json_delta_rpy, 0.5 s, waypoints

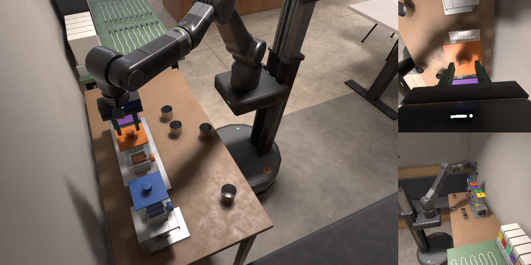R 664 300 345, 1 0 -100, 100 -2 1, 44. Base. Camera 652 853 912, -24 -61 -76, -92 39 -1

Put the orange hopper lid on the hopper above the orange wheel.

{"arm": {"position": {"x": -29.3, "y": -4.0, "z": 46.6}, "rotation": {"roll": -9.7, "pitch": -1.1, "yaw": 16.3}}, "base": {"forward": -0.1, "left": 0.2, "turn_left": 0.0}}
